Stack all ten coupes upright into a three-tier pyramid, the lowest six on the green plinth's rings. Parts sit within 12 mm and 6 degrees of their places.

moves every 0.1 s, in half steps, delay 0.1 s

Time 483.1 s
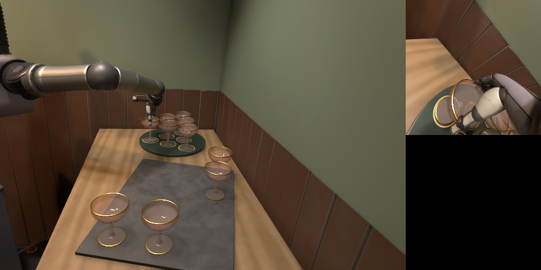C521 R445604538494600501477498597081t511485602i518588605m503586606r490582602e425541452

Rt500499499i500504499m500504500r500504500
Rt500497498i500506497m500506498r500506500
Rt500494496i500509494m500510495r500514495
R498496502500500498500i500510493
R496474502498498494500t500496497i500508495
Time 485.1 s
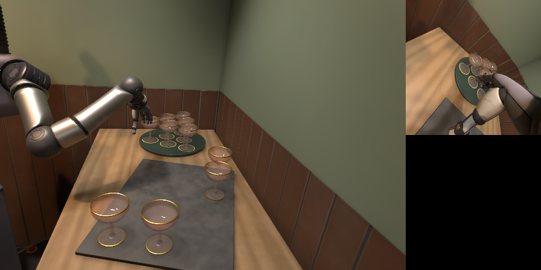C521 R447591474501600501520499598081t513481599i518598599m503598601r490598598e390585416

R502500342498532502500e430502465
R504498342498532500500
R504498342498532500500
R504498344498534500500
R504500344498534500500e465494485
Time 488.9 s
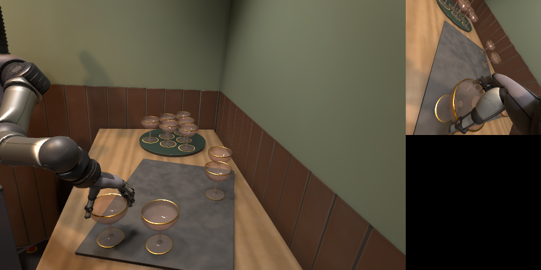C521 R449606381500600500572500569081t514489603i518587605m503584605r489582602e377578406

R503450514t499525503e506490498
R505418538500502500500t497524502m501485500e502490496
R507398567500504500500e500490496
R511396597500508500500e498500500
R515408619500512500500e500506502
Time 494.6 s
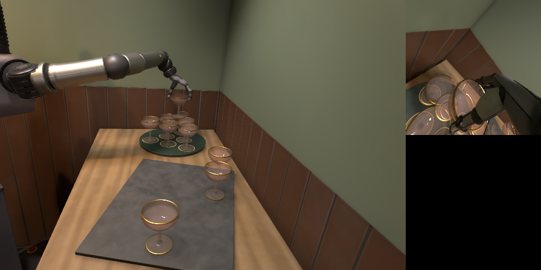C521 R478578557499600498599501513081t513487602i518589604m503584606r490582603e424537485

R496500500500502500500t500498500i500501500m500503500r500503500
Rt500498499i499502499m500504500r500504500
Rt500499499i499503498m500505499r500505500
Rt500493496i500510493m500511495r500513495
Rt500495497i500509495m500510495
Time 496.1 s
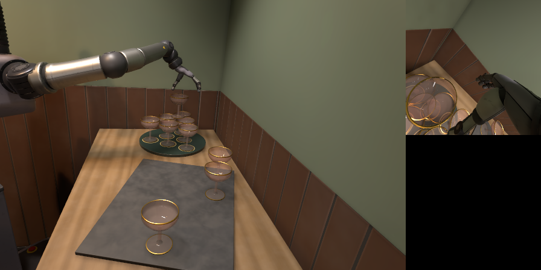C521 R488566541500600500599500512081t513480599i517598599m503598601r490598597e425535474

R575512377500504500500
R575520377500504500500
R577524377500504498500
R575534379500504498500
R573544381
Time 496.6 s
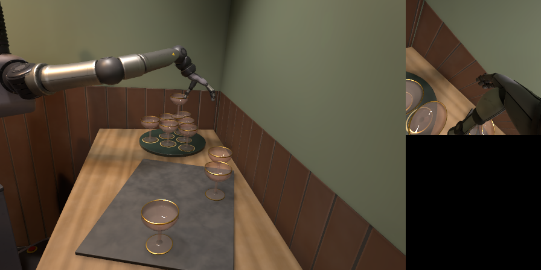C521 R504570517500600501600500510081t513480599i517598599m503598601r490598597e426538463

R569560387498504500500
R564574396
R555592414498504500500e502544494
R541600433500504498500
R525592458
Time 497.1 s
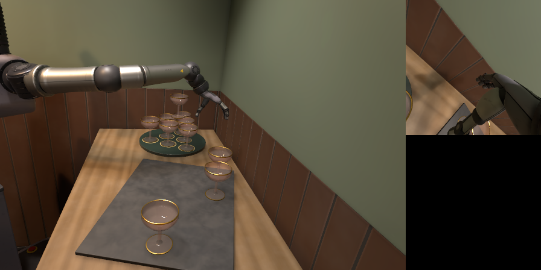C521 R516586498500600500600500508081t513480599i517598599m503598601r490598597e427545460

R514574475
R505546488
hold
hold
hold
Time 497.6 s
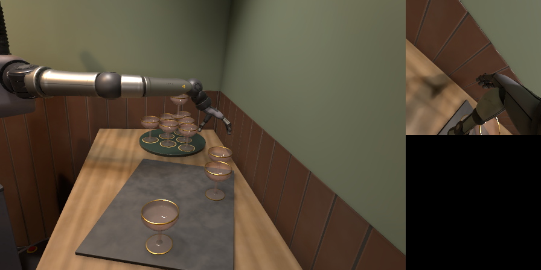C521 R518595495501600500600499507081t513480599i517598599m503598601r490598597e427549460

hold
hold
hold
R496498502
hold
R496498504
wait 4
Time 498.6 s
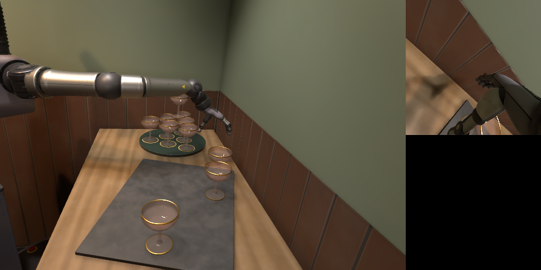C521 R518596495501600500600499507081t513480599i517598599m503598601r490598597e427549460

B499499500
B494493500
B484482500
B473471500
R499498486 B466463500
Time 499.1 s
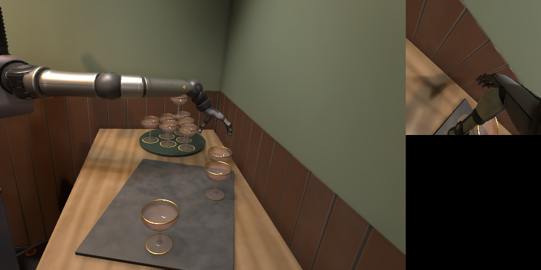C521 R520596488501600500600499507081t513480599i517598599m503598601r490598597e429549451

B465462500
B470467500
B479477500
B490489500
hold
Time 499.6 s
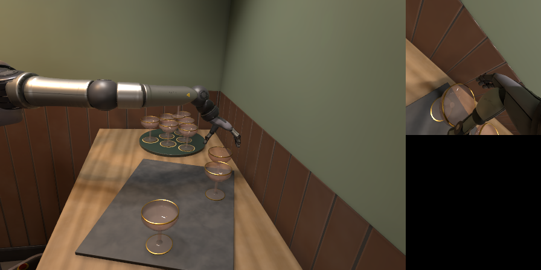C521 R524595466501600501600499507081t513480599i517598599m503598601r490598597e432549431

hold
hold
hold
hold
hold
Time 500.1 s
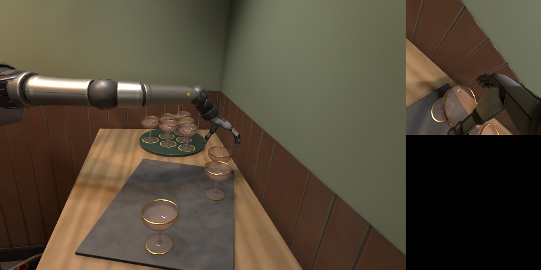C521 R524596467500600500600499507081t513480599i517598599m503598601r490598597e432549432

hold
R494520502
R494540498t500505502i500496502m500496502r500497502
R494556498t500506503i500496503m500495503r500496503
R496556498i500496503r500496503
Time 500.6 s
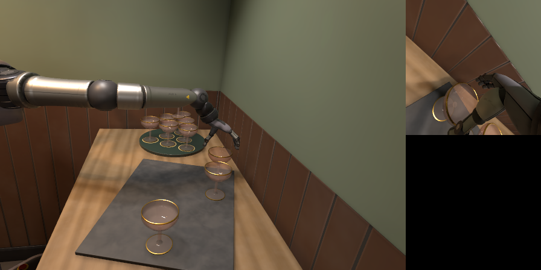C521 R523600467501600500600499507081t513483600i517595601m503595602r490596599e432550431

R496542500i500496503m500496503r500495503
Rt500505502i500493503m500495502r500494502
Rt500506503i500493503m500495502r500494502
R496504500i500498501m500495501r500495501
Rt501500500m500495500r500494500
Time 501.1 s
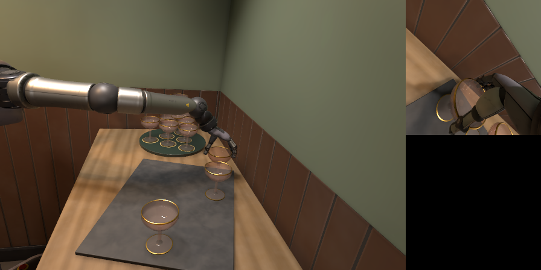C521 R523605467501600500600499507081t512486602i517592603m503589605r490588602e432552431

Rt501507502i500495502m500499500
R498504500498500502500t501519505i500488504m500496501
Rt500531506i500483505m500493501
Rt500533505i500481505m500491501r500497501
Rr500496501
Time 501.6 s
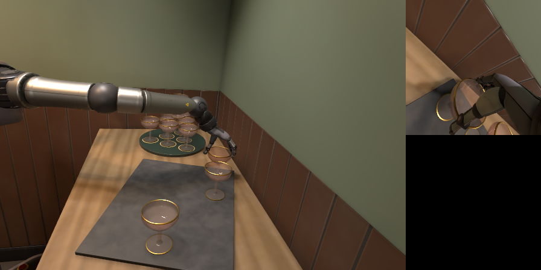C521 R523605467500600500600500507081t512489603i518592603m503588605r489585602e432552432

Ri499481505m500490501r500494501
Rt500530503i499481504r500493501
R498502500
R498480502r501495501
R496454506
R485416517500504500500
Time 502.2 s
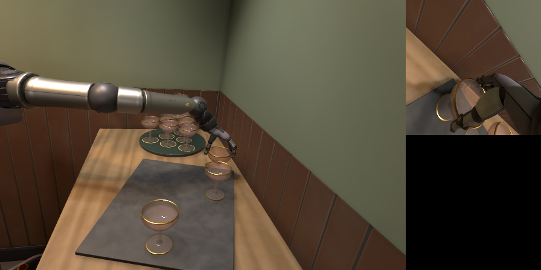C521 R523605467500600500600500507081t512490603i517589604m503588606r489584602e432551432

R467388534500506500500
R448380554500508500500
R433390571500510500500e497468492
R421408586500512500500e498472502
R415422596500512500500
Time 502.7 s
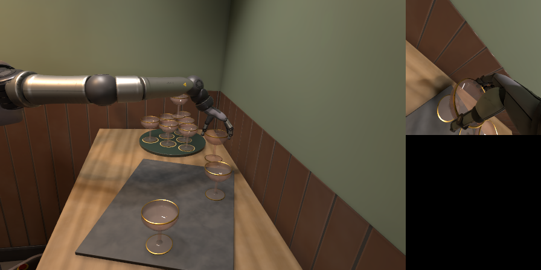C521 R516586475500600500600500502081t512491603i518589604m503588606r489584602e431544429

R410436604500512500500
R406446607500512500500t499529503i499484504m501489501r501493501
R402458609500512502500
R402466611500512502500
R402472611502512502500e497478562
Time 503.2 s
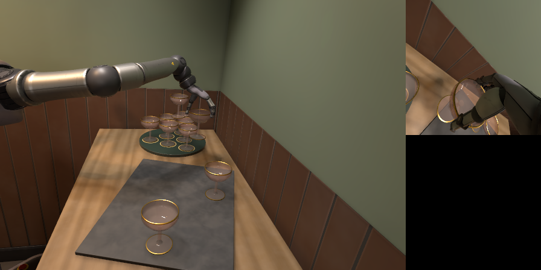C521 R498575496499600500600501494081t512490603i518590604m503588606r489584602e431538436

R399476613502512500500e495478570
R399482613500512500500e490482575
R399484613500512500500e486478585
R399488615500512500500e481482595
R399490613500512500500e475484598
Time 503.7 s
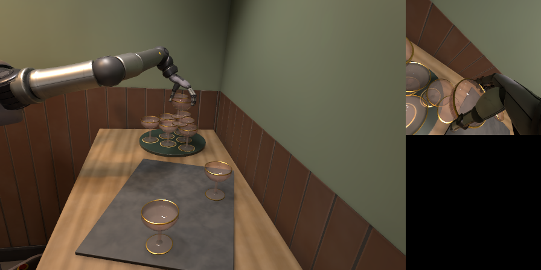C521 R480571518499600501599501486081t512490603i518590604m503588606r489584602e429534451

R402494611500510500500e469488600
R406496603500510500500e465492596
R422500584
R441506562
R465508536
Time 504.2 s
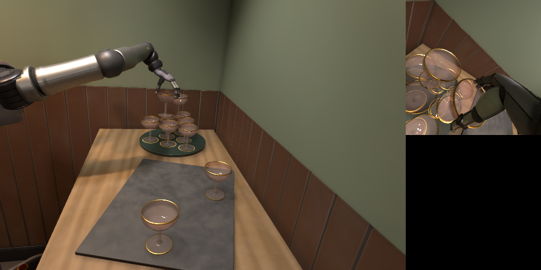C521 R462570538499600500598501479081t512490603i518590604m503588606r489584602e423532469

hold
hold
hold
hold
R492508501506500496500
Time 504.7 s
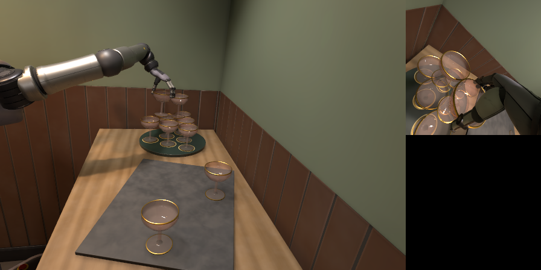C521 R460572541499600501598501479081t512490603i518590604m503588606r489584602e423532471

R490520503511500491500t498528503m500490500r502493501
R490528503
R494528502
R494524502
R496518500
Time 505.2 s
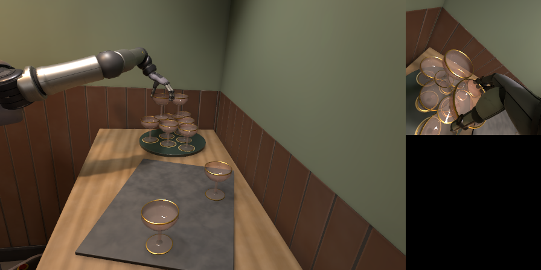C521 R459577542503600505598499479081t512490603i518589604m503588606r489584602e424534469

hold
R498504498t499521503i499488503m500493500r502495501
Rt500507502i500496501m500498500r501498500
R498502500t500499500i500501500m500501500r500501500
Rt500498500i500503499m500502500r500502500
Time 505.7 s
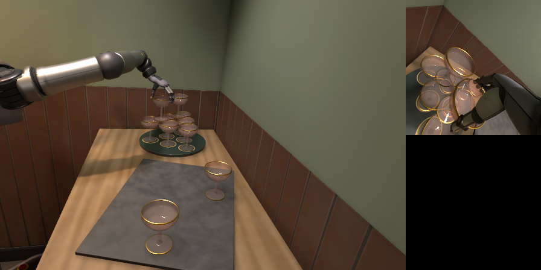C521 R459578542503600505598498479081t512487602i518591604m503589605r490585602e424534469

Rt500499500i500504498m500504499r500503500
Rt500498500i500504498m500505498r500505500
Rt501492495i500512492m500509495r500512495
Rt500492495i500513491m500506496
Rt500493495i500512491m500504497
Rt501499499i500502498
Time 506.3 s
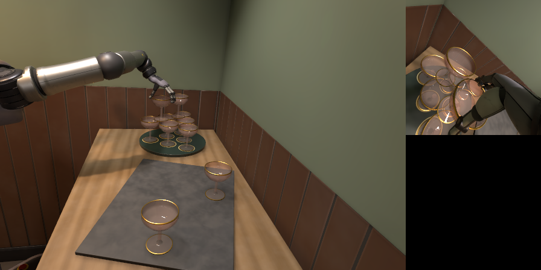C521 R459578542503600505598499479081t512478597i518601598m503597601r490597598e424534469

Rt501501501i500495502
Rt501503502
Rt500503501i500495502
Ri500498501
R496494500t500501500
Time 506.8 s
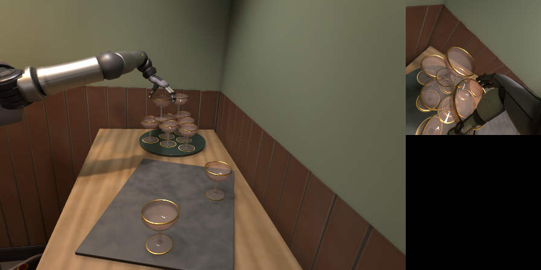C521 R459578542503600505598499479081t512481598i518598599m503598600r490598597e424534469

R496472500496500502500
R496448496492500503500
R500428476492500505500e496478496
R504426448492498503500
R511442409
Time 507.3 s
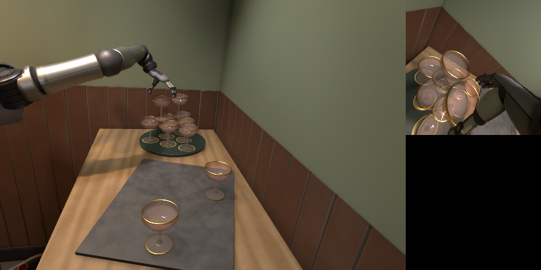C521 R459570539501600501598500479081t513481599i518598599m503598600r490598597e424531468

R515466379498494502500
R516484359
R515496351500492500500
R513500351500492500500e519530349
R513502351498492500500
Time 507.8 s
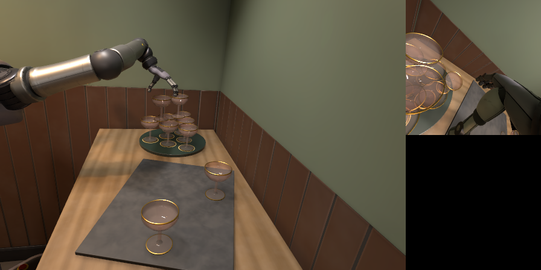C521 R463566513500600501599500483081t513481599i518598599m503598600r490598597e430531442

R515502351498492500500
R517502351498494500500
R517504351500492500500
R515504353500492502500
R515506353500492502500
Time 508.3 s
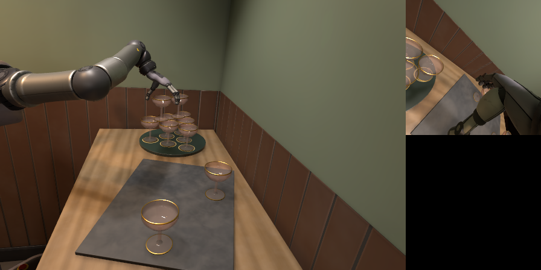C521 R467566484500600501599500488081t513481599i518598599m503598600r490598597e427542414

R515508353498494500500
R517510351498494500500
R517510351498494500500
R517512351500492500500
R517512353500492500500e431576433
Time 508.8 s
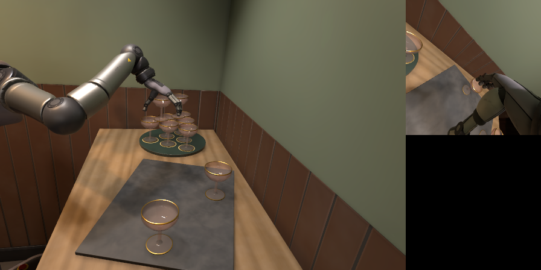C521 R470568455500600501600500493081t513481599i518598599m503598600r490598597e417559396

R517516353500492500500
R517516353498492500500
R517518351498494500500
R517522353498494500500
R517526353498494500500
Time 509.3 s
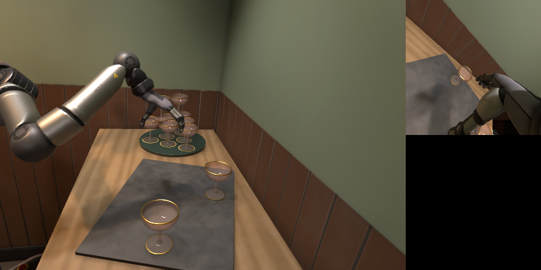C521 R474572426500600501600500498081t513481599i518598599m503598600r490598597e404571386

R517528355498492500500
R517534355498492500500
R517540357498492500500
R516548361498492500500e469522492
R516558367e474522496
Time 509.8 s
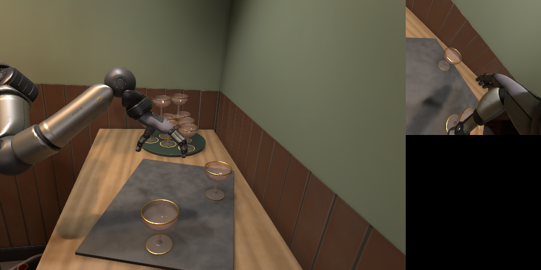C521 R478579397499600500600501504081t513481599i518598599m503598600r490598597e395576382

R515572381500494498500
R513582399
R507580428
R505566458
R501544482498500500500
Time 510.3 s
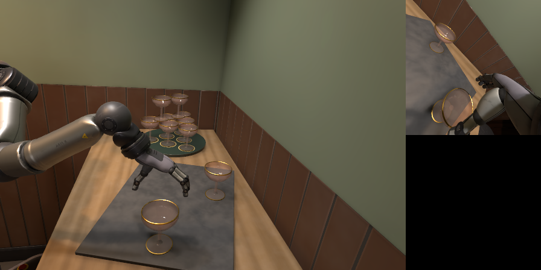C521 R480593378500600501600500506081t513481599i518598599m503598600r490598597e390581382

R500522494
hold
hold
hold
hold
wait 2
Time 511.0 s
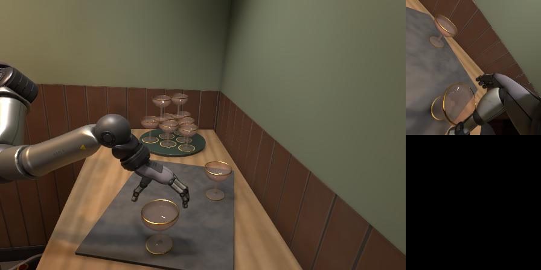C521 R481596377500600500600500506081t513481599i518598599m503598600r490598597e389581382

R500498506
R502498506
hold
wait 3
R498520502e498514506
R500542502t500503502i500495503m500496503r500496502
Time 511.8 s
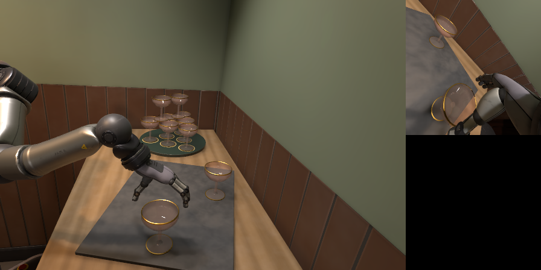C521 R481596377500600500600500506081t513481599i518598599m503598600r490598597e390581382

R500556502t500504502i500494503r500496503
R500556502t500504502i500494503m500495503r500496503
R498540502t500504502i500494503m500494503r500496503
R498524502m500494502r500494502
R500510502i500496502m500495501r500494502
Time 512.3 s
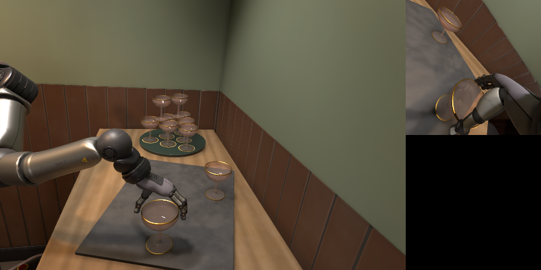C521 R481605377500600500600500506081t512485601i518591603m503591604r490593601e388585383

Rt500504502i500501499m500495500r500494501
R498504502t501500500m500495500r500494500
R500504504m500494500
Rt501508502i500498501m500498500
Rt500520505i500491503m500496501
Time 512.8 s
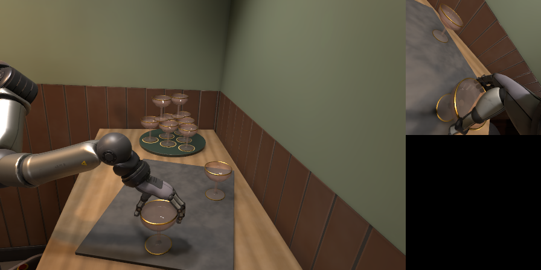C521 R481607377500600500600500506081t513485601i518591603m503585605r490584602e387585383

Rt500531505i500485504m500493501
R500500502t500531504i499484504m500490501
Rr500495501
Rt501528503m500488500r500494501
R502498502
R500476504r501496501
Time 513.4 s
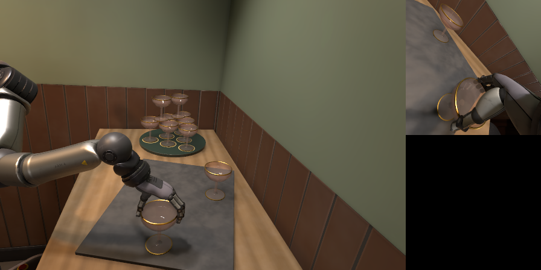C521 R481606377499600500600501506081t512490603i517590604m503586605r489584602e388585383

R501448512e512488499
R501414536500498498500e520478497
R499392566500496498500e530472500
R499392596500492500500t498528503r501495501e534470503
R499404620500490500500e540472507
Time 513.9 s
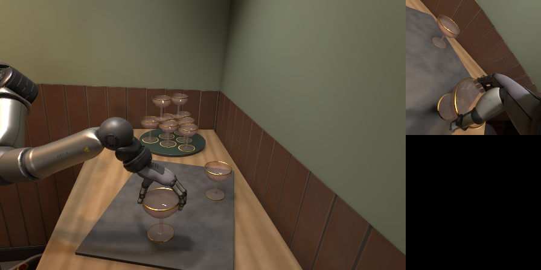C521 R481594383500600500600500508081t513490603i517590603m503587605r489584602e391581383

R500422634500488500500
R499436644500488500500
R499446650500488502500
R499454654500486502500
R498462656500486502500
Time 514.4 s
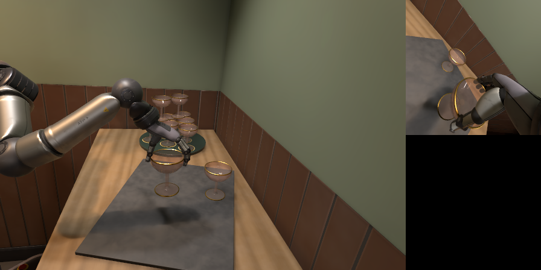C521 R481580409500600500599500515081t513490603i517590603m503587605r489584602e400575385

R498468656500486500500t497528503i500484504m501488501
R498472656502486500500
R498476656502488500500
R498478658502488500500
R498480658500488500500
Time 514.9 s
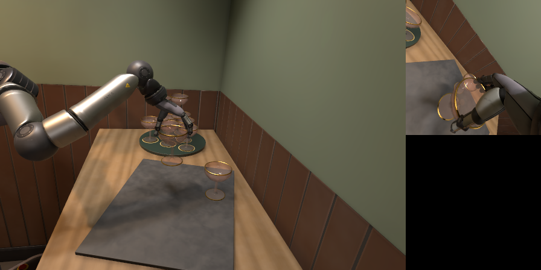C521 R481575439499600500597501524081t511490603i518590603m503587605r490584602e411565391

R498482658500486500500
R496486658500486500500
R498488658502486500500
R498488658502486500500t500527503i499483504
R498490658502488500500
